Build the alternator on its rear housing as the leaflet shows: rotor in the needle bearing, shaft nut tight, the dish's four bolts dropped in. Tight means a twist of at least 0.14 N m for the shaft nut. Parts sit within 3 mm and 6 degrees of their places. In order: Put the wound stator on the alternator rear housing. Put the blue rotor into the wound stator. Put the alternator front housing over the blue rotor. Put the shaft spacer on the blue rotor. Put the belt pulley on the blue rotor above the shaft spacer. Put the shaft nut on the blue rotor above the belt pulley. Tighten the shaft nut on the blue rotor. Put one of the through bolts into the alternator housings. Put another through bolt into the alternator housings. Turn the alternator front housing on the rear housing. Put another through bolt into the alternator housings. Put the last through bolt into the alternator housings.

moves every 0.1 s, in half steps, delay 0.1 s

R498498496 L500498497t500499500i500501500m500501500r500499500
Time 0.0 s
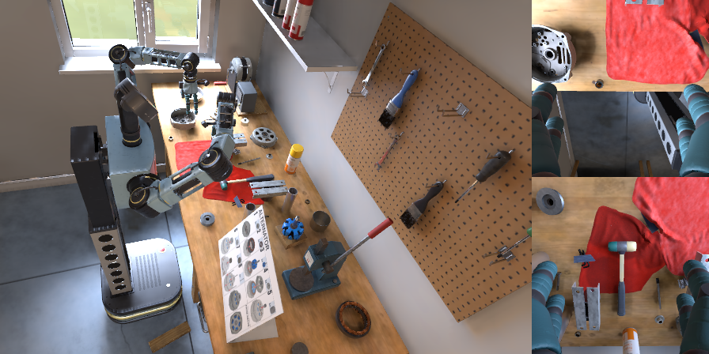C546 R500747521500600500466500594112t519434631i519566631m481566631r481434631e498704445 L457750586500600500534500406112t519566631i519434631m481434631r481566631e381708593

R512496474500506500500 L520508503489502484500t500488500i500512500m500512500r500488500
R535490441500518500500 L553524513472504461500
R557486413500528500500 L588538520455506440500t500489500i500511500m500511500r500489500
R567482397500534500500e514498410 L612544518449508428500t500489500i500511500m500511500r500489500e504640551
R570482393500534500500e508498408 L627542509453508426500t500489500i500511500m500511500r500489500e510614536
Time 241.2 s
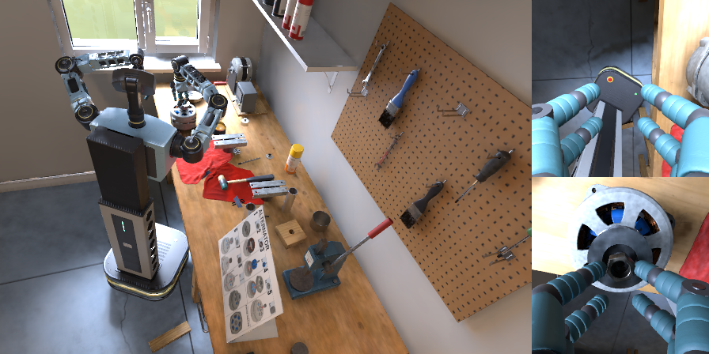C546 R438779630500600500555500417023t518480631i519520631m481519631r481481631e491741577 L390772617499600502596500528036t519526631i519474631m481474631r481525631e319736596

Rt500516494i500477490m500478491r500522491
R500498500500526500500t500517493i500476489m500478490r500522490
R497498508500574500500t500517493m500485493r500515493
R496498515500618500500t500514495i500480492m500494497r500506497
R498498519500642500500t500512496i500483494m500497499r500503499e480494503
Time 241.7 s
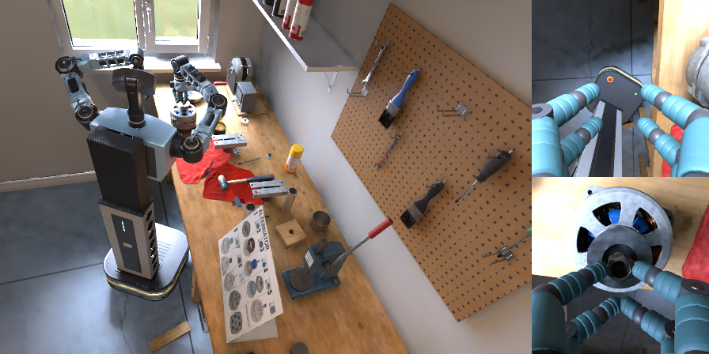C546 R438779631500600500543500410019t518482630i519518630m481506626r481494626e490741577 L390772618499600502596500528036t519526631i519474631m481474631r481525631e319736596

R503498520500652500500t500510497i500485495m500498500r500502500e480490503
R508498519500654500500t500509497i500487495m500500501r500501500e483488502
R514498518500656500500i500488496r500499500e487490500
R519498515501656498500t501508498i500490497m500502501r500498501
R520498510501656498500t501507499i500492498m500503501r500497501
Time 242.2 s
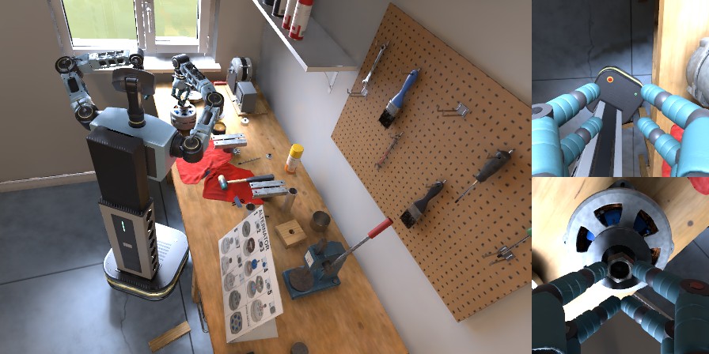C546 R438779635500600499444499417019t518482630i519518630m481507627r481493627e487739577 L390772618499600502596500528036t519526631i519474631m481474631r481525631e319736596

R524498506500656500500t501506499i500493498m500504501r500497501
R524498501500656500500t500505499i500493498m500504501r500496501e511494496
R526500495500656500500t500504499i500495499m500505502r500495502e518492493
R525500491500656500500t500503499i500496499m500505502r500495502e520490490
R524500486500656500500t500502499i500497499r500495501e523492490
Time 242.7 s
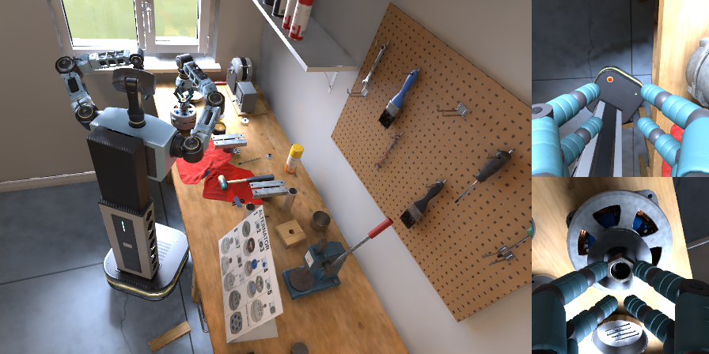C546 R443779637500600500401500514020t518482631i519518631m481512629r481489628e488738577 L390771617499600502596500528036t519526631i519474631m481474631r481525631e319736596

R519498482500656500500i500498499m500504501r500496501e523492490
R517500478500656500500e523488490
R511500476500656500500t500504499i500493498m500498499r500502499
R506500472500656500500t500507498i500489496m500493497r500507498
R502498471499656502500t500508498i500486496m500491497r500510497
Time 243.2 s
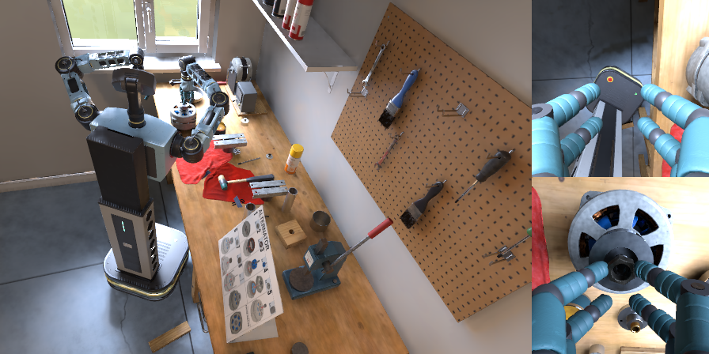C546 R446780634500600500468500595021t518482631i519519631m481516630r481484630e493735574 L390772617499600502596500528036t519526631i519474631m481474631r481525631e319736596

R496498472499656502500r500508498e510484490
R491498475499654502500t500506498i500489496m500497499r500503499e505480491
R489498479500656500500t500504499i500491497m500502501r500498501e498478493
R485498481500656500500t500503499i500494498m500505502r500494502e492480497
R481498485500656500500t500502499i500495498m500506502r500493502e487480497
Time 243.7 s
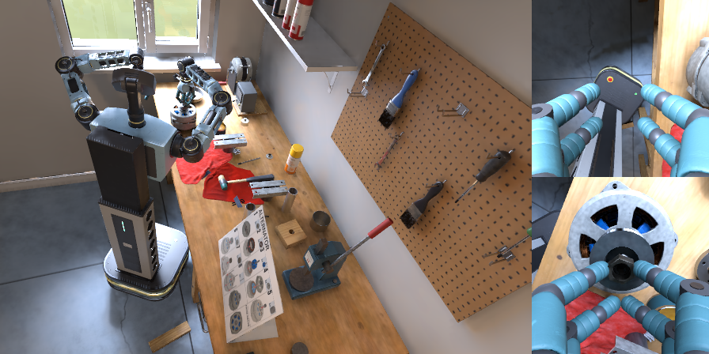C546 R445780630500600500570500571019t518483631i519519631m481508628r481492628e496732572 L390772618499600502596500528036t519526631i519474631m481474631r481525631e319736596

R479500488500656500500i500496499m500506502r500494502e480480500
R476498494499656502500t500501499i500497499m500505501r500495501e476482502
R481498498500630500500t500503499i500495498m500501500r500499500e479488501
R488498499500582500500t500506498i500490497m500496498r500504498e483492502
Rt500510497i500486495m500491496r500510496
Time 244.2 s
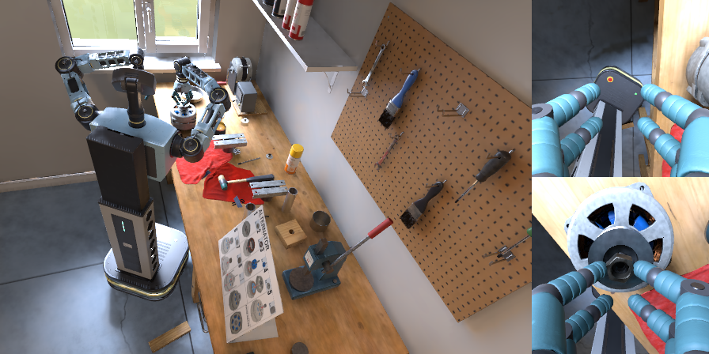C546 R441780628500600500596500472022t518481631i519519631m481515630r481485630e493728571 L390772617499600502596500528036t519526631i519474631m481474631r481525631e319736596

Rt500511497i500484495m500489496r500512496
Ri500484494r500508497
Ri500486495m500497499r500503499
R501498496500492500500t500507498i500490497m500500501r500500501
R508498493500452500500t500502499i500497499m500501500r500499500
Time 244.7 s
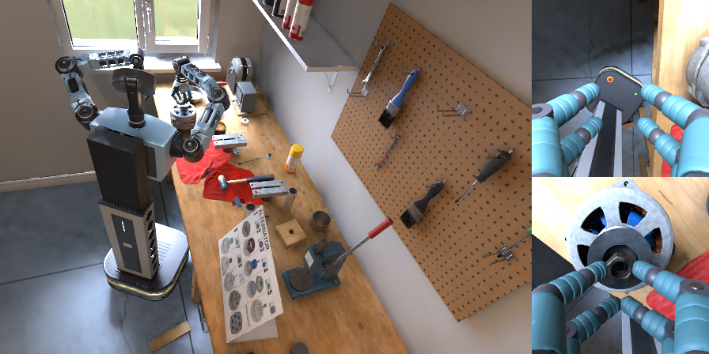C546 R440780628500600500590500456019t518482631i519518631m481507627r481494627e492727571 L390772618499600502596500528036t519526631i519474631m481474631r481525631e319736596

R516498492500404500500t500499500i500501500m500501500
R522500494502368501500t500496500i500503500m500503500r500497500e522520502
R526500500500352500500t500495500i500504500m500504500r500496500e519522502
R526500505500346500500m500504500e513520503
R523500510500344500500t500499500e506518505
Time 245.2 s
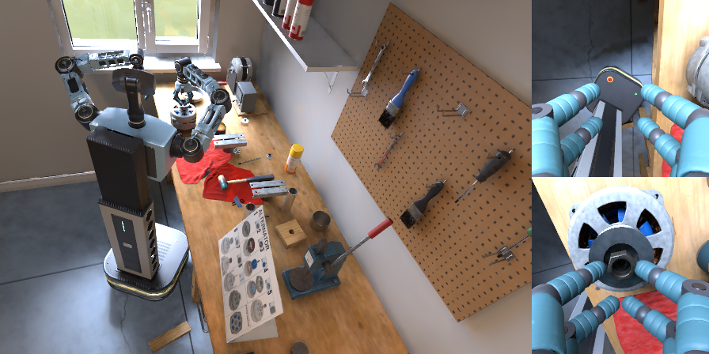C546 R443780628500600500598500518026t518479631i519521631m481510627r481491627e495730572 L390771617499600502596500528036t519526631i519474631m481474631r481525631e319736596

R519500515500344500500
R515500517500344500500m500506502r500493502
R511498519500344500500t500499500m500508503r500491503
R507500521500344500500m500509503r500490503e486520512
R500500523502344501500e480514513
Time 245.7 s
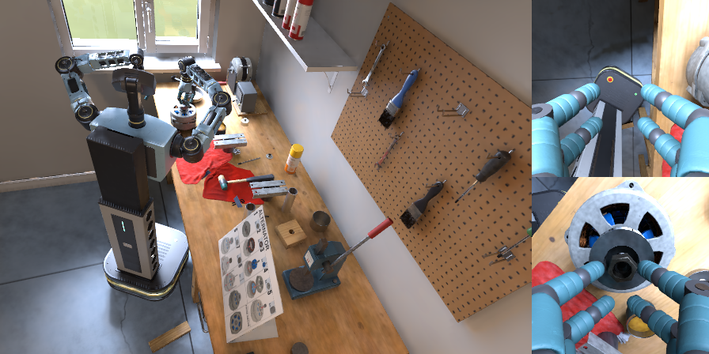C546 R446780631500600500528500596029t518478631i519523631m481516628r481485629e495734573 L390771617499600502596500528036t519526631i519474631m481474631r481525631e319736596

R494500521502344501500e473510515
R488498519502344501500m500502501r500498501e472512514
R485498516501346498500m500502501r500498501e470512512
R481498511501346498500e470512512
R479500507501344498500e471508511
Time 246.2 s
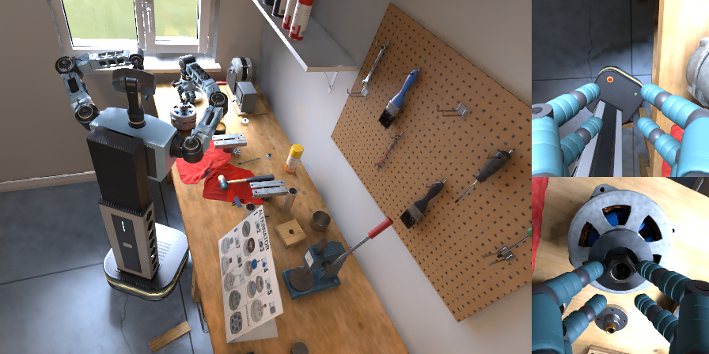C546 R445779636499600500427500568030t518477631i519523631m481522631r481478631e491737575 L390771617499600502596500528036t519526631i519474631m481474631r481525631e319736596

R477500500502344501500
R475498496502344501500
R477498490502344501500
R480500487500344500500e489506504
R483500482500344500500e496504502
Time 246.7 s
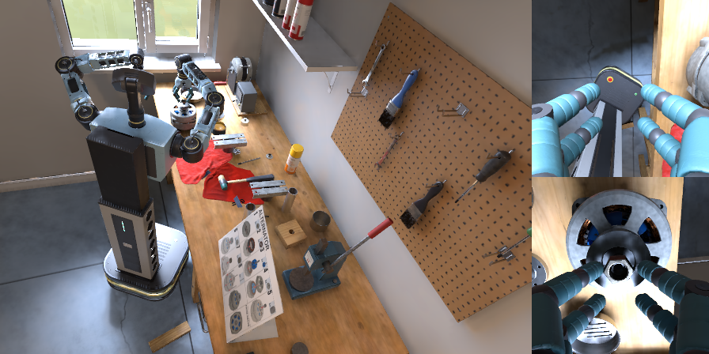C546 R440779637500600500406500465030t518477631i519523631m481523631r481477631e487739577 L390772617499600502596500528036t519526631i519474631m481474631r481525631e319736596

R486500479500346500500e501500498
R491498475502346501500
R495498474502346501500
R502498471502344501500
R505500474500352500500
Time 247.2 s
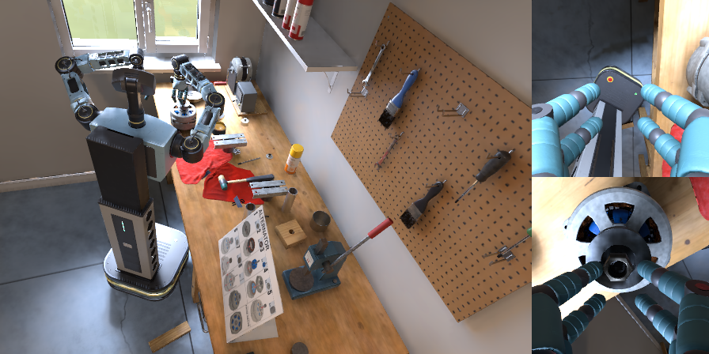C546 R437779633500600500489500401030t518477631i519523631m481523631r481477631e488740577 L390772617499600502596500528036t519526631i519474631m481474631r481525631e319736596

R506500479500394500500e511502499
R506498489500442500500e507498498
R504498495500478500500
hold
hold
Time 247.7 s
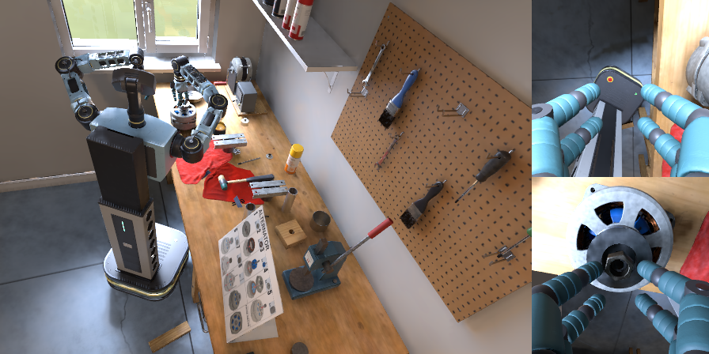C546 R438779630500600500555500416030t518477631i519523631m481523631r481477631e491741577 L390771617499600502596500528036t519526631i519474631m481474631r481525631e319736596

hold
Rt500504500i500495500m500495500r500505500
hold
Rt500504500i500495500
Ri500497499m500496499r500504499
Rt500509497i500487495m500487495r500513495
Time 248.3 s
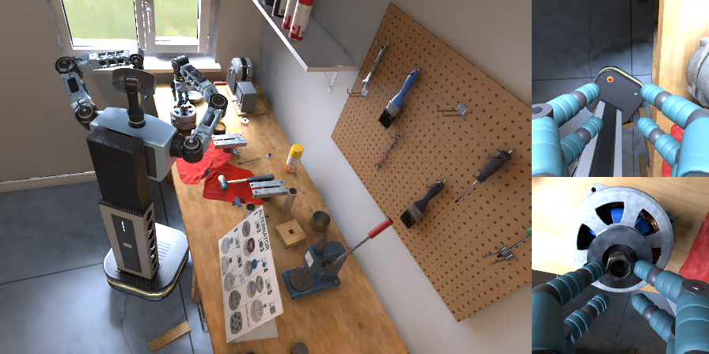C546 R438780630500600500555500416024t518480631i519520631m481519631r481481631e491741577 L390772617499600502596500528036t519526631i519474631m481474631r481525631e319736596

Rt500515494i500477490m500478490r500522490
R500500500500526500500r500520490
R497498508500572500500t500515495m500487494r500513494
R496498515500616500500t500512496i500482493m500493498r500507498
R498498519500642500500t500511497i500484494m500495499r500505499e480492503
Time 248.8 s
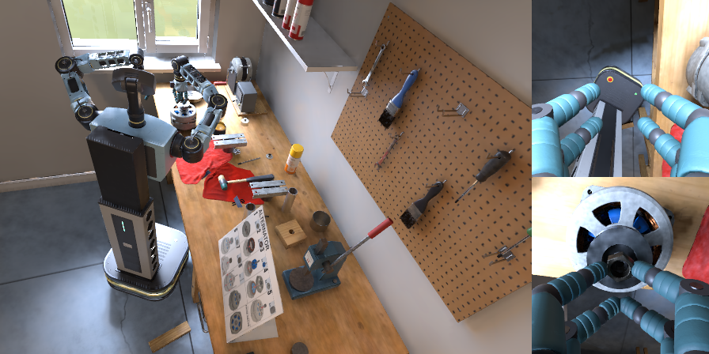C546 R438780631500600500543500410019t518482630i519517630m481506626r481494626e490741577 L390772617499600502596500528036t519526631i519474631m481474631r481525631e319736596

R504498521500652500500t500509497i500485495m500497499r500503499e480490503
R508498519501654498500t501508498i500488496m500499500r500501500e483490502
R514498518500656500500t501506498i500491497m500501500r500499500e485492503
R519498515500656500500t501505499i500492498m500503501r500497501
R521498512500656500500t500504499i500494498m500504501r500496501
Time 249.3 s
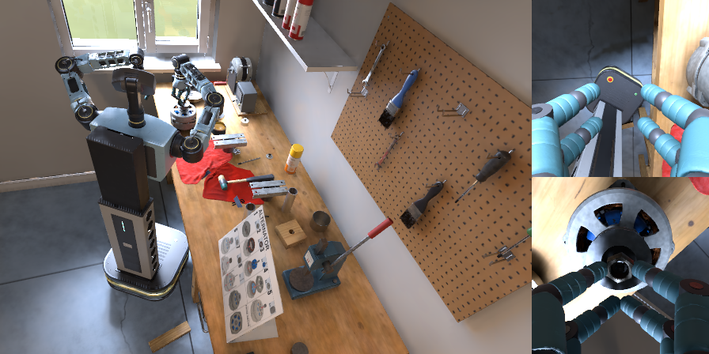C546 R438780635500600500444500417020t518482630i519518631m481507628r481493628e487739577 L390771617499600502596500528036t519526631i519474631m481474631r481525631e319736596

R524500506500656500500t500503500i500495499m500505502r500496502
R524500501500656500500e511494496
R525500497500656500500r500498501e515490494
R525498491500656500500t500503499i500496499r500498500e519488492
R524500486500656500500t500502499i500497499m500502500r500497500e521490493
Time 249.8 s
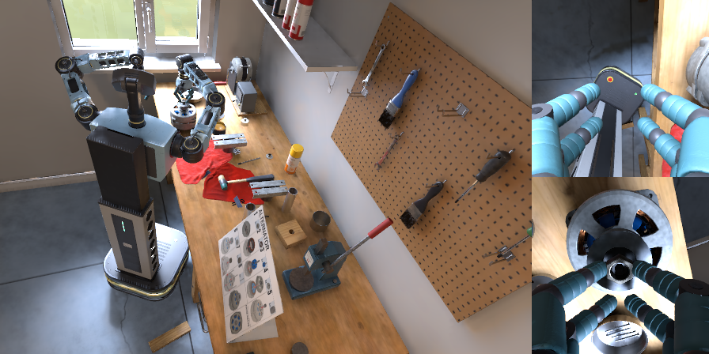C546 R443780637500600500401500514020t519481631i519518631m481512629r481489629e488738577 L390771617499600502596500528036t519526631i519474631m481474631r481525631e319736596

R520500480500654500500i500498499m500503500e525494491
R517500478500654500500t500501500m500503501r500497501e523490490
R514498475499656502500t500503499i500495499m500499500r500501500e523492490
R508498473499656502500t500506498i500490497m500494498r500506498e519488489
R502498471499656502500i500489497m500493498r500507498e516486489
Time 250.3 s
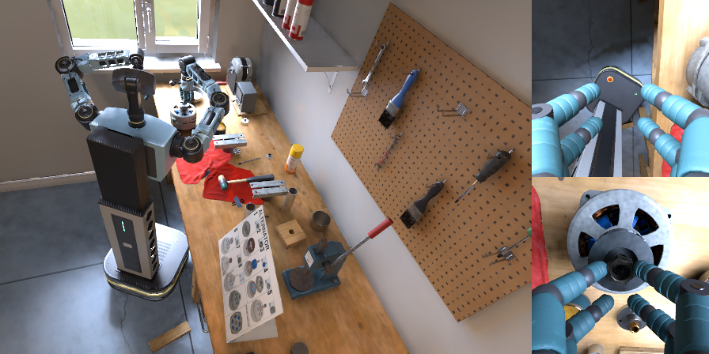C546 R446780634500600500467500594021t518481631i519519631m481515630r481486630e494736574 L390772617499600502596500528036t519526631i519474631m481474631r481525631e319736596

R496498472498656499500t500506498e511486489
R491498475500656500500t500505499i500491498m500498500r500502500e503482492
R487498477500656500500t500504499i500492498m500501501r500499501e496480495
R483498479499656502500t500503499i500494498m500504501r500496501e494480495
R479500484499656502500t500502499i500495498m500505501r500495501e487482497
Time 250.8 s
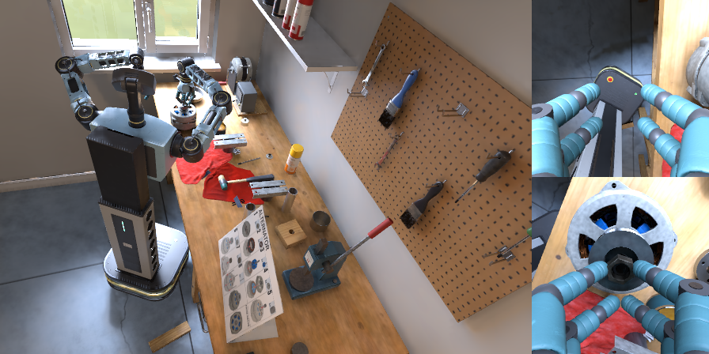C546 R445780630500600500570500572020t518482631i519518631m481509629r481492628e496732572 L390772617499600502596500528036t519526631i519474631m481474631r481525631e319736596

R477500490499656502500t500501500i500496499m500505501r500495501e483482499
R476498494500656500500i500497499r500496501e476482502
R481498498500628500500t500503499i500493498m500499500r500501500e478486503
R487498497500582500500t500505498i500492497m500497499r500503499
Ri500491497r500504499
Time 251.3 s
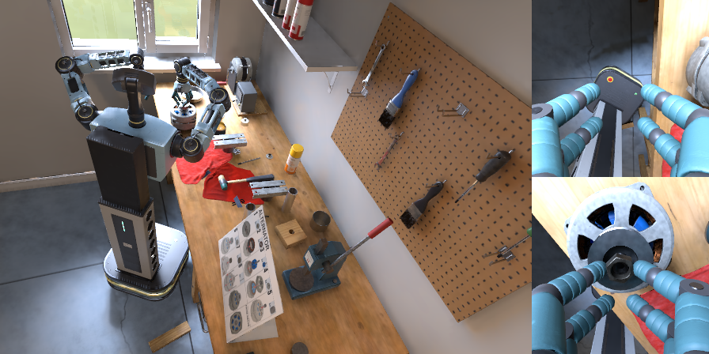C546 R441780628500600500596500472022t518481631i519519631m481514630r481486630e493728572 L390771617499600502596500528036t519526631i519474631m481474631r481525631e319736596

Rt500505499
Rm500498499
R501498496r500502500
R501498496500492500500t500504499i500493498m500499500r500501500
R509498495500450500500t500501499i500498499r500499500
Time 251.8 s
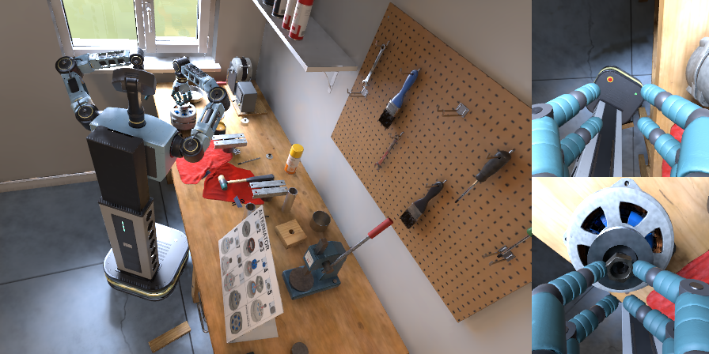C546 R440780628500600500590500457021t518481631i519518631m481510628r481490629e492728572 L390772617499600502596500528036t519526631i519474631m481474631r481525631e319736596

R516498492500404500500t500499500i500501500m500502501r500498500
R522500494500366500500t500496500i500503500m500504500r500496500e516518502
R526500500502352501500t500495500i500504500m500506500r500495500e520520500
R525500507502346501500e513520503
R523498510502344501500t500499500e509520505
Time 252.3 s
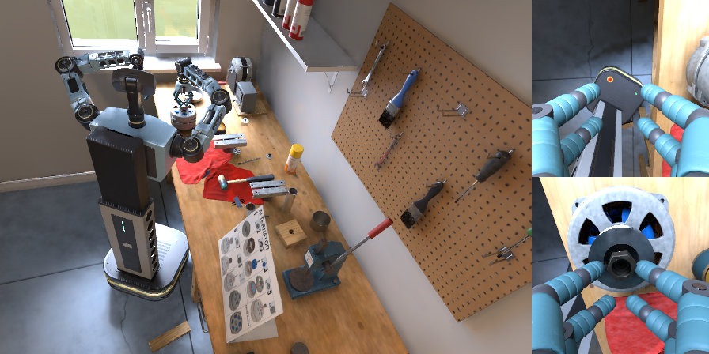C546 R443780628500600500596500529028t518477631i519522631m481514629r481487629e495730572 L390771617499600502596500528036t519526631i519474631m481474631r481525631e319736596

R519500515500344500500t500501500e502524507
R515500517500344500500t500501500m500505501r500494501e494520511
R510500520500344500500m500506502r500493502e489520511
R506500522501344498500m500506502e483518512
R500500520503344500500r500496501e479516514
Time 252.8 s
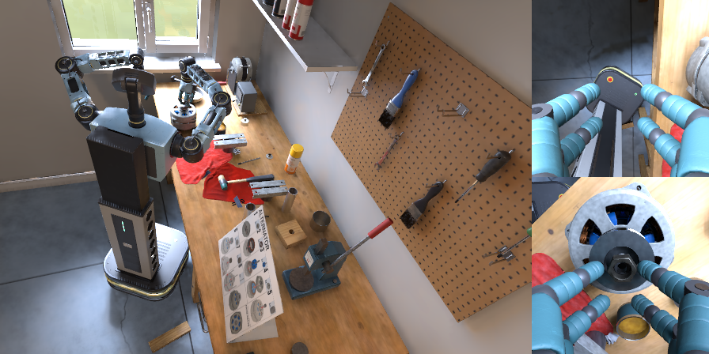C546 R447780632499600499517501599029t518478631i519523631m481520630r481481630e495734573 L390771617499600502596500528036t519526631i519474631m481474631r481525631e319736596

R495500519502344501500e476516514
R489498517502344501500t500499500r500498500e473514515
R485498516500346500500m500501500e470514512
R481500511501346498500e470510512
R479500507503346500500e473508512
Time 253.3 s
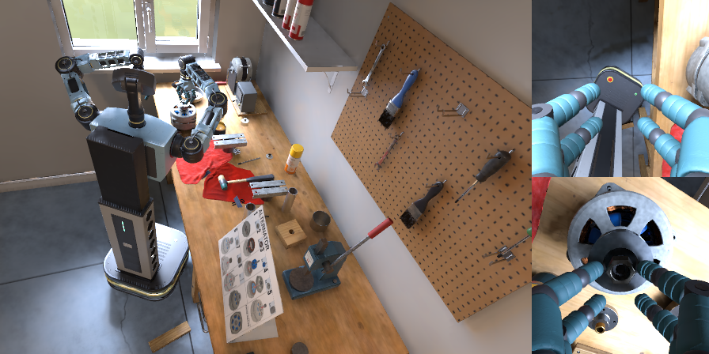C546 R445780636499600499419500559030t518477631i519523631m481522631r481477631e491737576 L390771617499600502596500528036t519526631i519474631m481474631r481525631e319736596

R476498502502344501500e475508509
R477498497502344501500e478506508
R477498490500344500500
R480500487502344501500
R482500481502344501500
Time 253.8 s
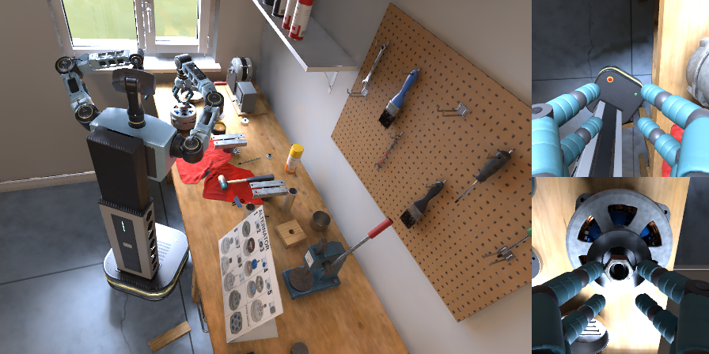C546 R440780637500600500411500455030t518477631i519523631m481523631r481477631e487739577 L390772617499600502596500528036t519526631i519474631m481474631r481525631e319736596

R487500477502344501500e503504502
R491498475503344500500
R496498472501344498500
R502498471500346500500
R505500474500354500500e518508496
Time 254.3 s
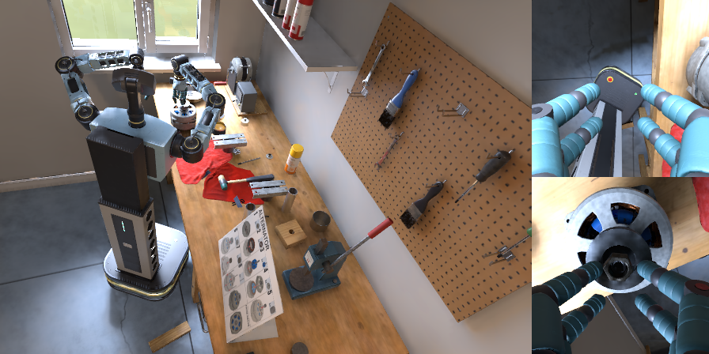C546 R437780632500600500501500400030t518477631i519523631m481523631r481477631e488740577 L390771617499600502596500528036t519526631i519474631m481474631r481525631e319736596

R506500482500394500500
R506500489500440500500
hold
hold
hold
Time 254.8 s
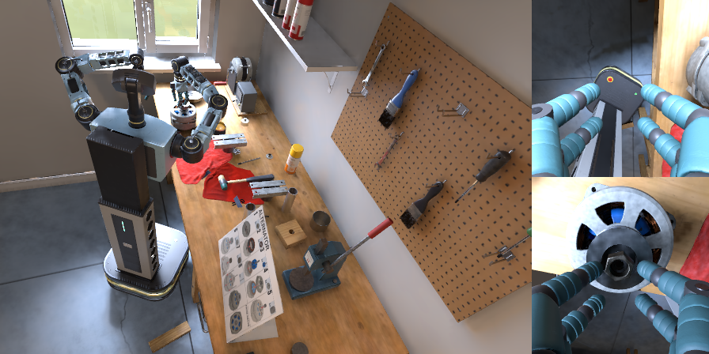C546 R438780630500600500556500417030t518477631i519523631m481523631r481477631e491741577 L390772617499600502596500528036t519526631i519474631m481474631r481525631e319736596

hold
Rt500504500i500495500m500496500r500504500
hold
Rt500504500i500495500m500496500
Rt500501500i500497499
Rt500508497i500487495m500487496r500512496
Rt500516494i500476489m500477490r500523490
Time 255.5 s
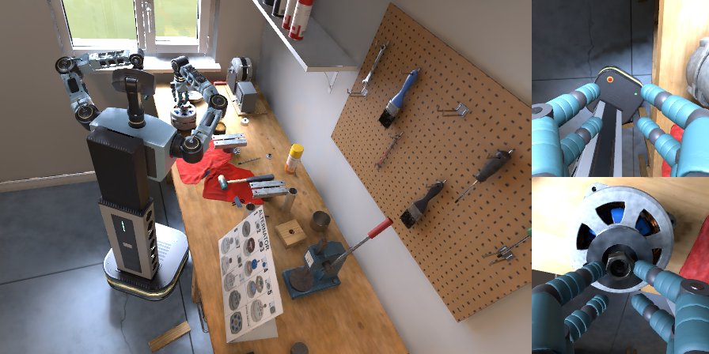C546 R438780630500600500556500417023t518479631i519519631m481519631r481481631e491741577 L390772617499600502596500528036t519526631i519474631m481474631r481525631e319736596

R500498500500526500500t500519492i500473486m500475487r500526487
R497498508500574500500i500474488m500482491r500518491
R496498515500618500500t500516495i500477490m500490496r500510496e482494504
R500496520500644500500t500514495i500479491m500493497r500507497e479490504
R504496521500652500500t500513496i500481493m500494498r500506498e479490504
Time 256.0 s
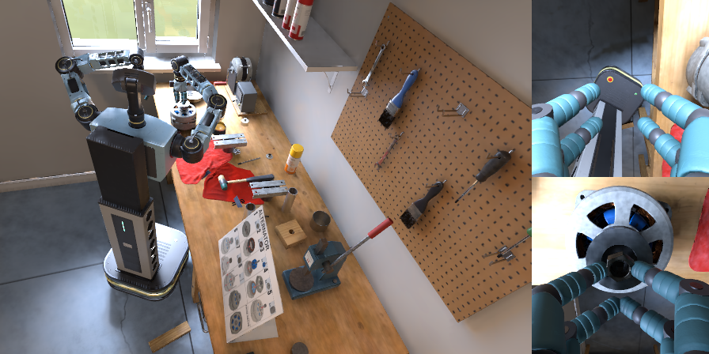C546 R437780631500600499527500404019t518482630i519517630m481505626r481494626e489741577 L390771617499600502596500528036t519526631i519474631m481474631r481525631e319736596

R507498521500654500500t501511497i500483494m500496499r500504499e480490503
R514498518501656498500t501509498i500486495m500499500r500501500
R519498515501656498500t501507498i500488496m500501500r500499500
R523498510501656498500t500506498i500491497m500503501r500497501
R524498506500656500500t500504499i500493498m500505502r500495502e504496498
